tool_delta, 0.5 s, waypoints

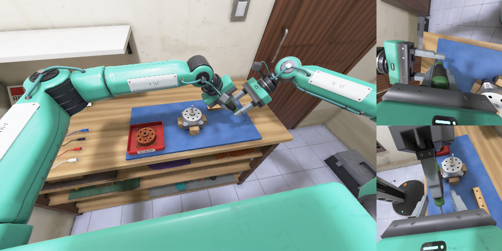R 187 386 415, -70 71 -13, -18 0 98, 58. L 167 367 410, 65 75 12, -74 66 -13, 29. Base. Head -10 50. Camera 548, 0 77 64, 100 0 0

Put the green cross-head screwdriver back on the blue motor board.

R500500500500500500458 L500500500500500500471 B500500500
